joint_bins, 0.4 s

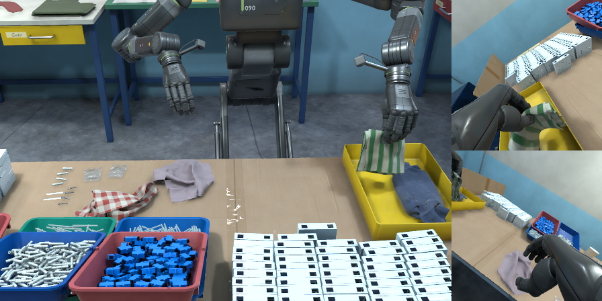R joints 9 50 -12 125 35 -55 33, 466 -248 163, 31 22 -93, 93 12 34, 44, tips 14 18 124, 21 76 125, 4 76 125, -13 77 121, -28 79 109. L joints 88 41 -97 68 71 -39 40, 682 266 176, 12 -13 -98, -99 1 -12, 0, tips 15 -39 126, 22 -54 126, 4 -52 127, -13 -48 122, -28 -49 109. Torso joints 298. Base. Camera 1726 -180 808, -85 3 -53, 4 100 -1

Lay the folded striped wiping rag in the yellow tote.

128 128 128 128 128 128 128 116 128 128 128 128 128 128 128 128 128 128 128 128 128 128 128 121 121 122 108 140 143 114 0 128 128 128 128 128 128 128 128 128 128 128 128 128 128 128 128 128 128 128
